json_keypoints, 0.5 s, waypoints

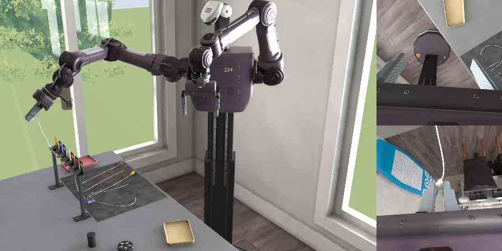R 419 -762 453, 33 -64 -69, 89 46 -1, 13. L 439 -66 505, 0 0 -100, 0 -100 0, 110. Camera 1940 53 1049, -92 -10 -37, -11 99 0
{"right": {"points": [378.8, -685.4, 536.0, 404.1, -769.9, 453.0, 432.9, -754.8, 452.8]}, "left": {"points": [439.7, -66.7, 625.0, 439.3, -131.4, 504.9, 439.3, -1.4, 505.2]}}

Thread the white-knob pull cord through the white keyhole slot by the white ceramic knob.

{"right": {"points": [291.1, -658.9, 591.8, 332.3, -723.6, 498.3, 353.7, -702.8, 498.1]}, "left": {"points": [439.0, -67.4, 625.1, 438.8, -132.2, 505.0, 439.0, -2.2, 505.2]}}
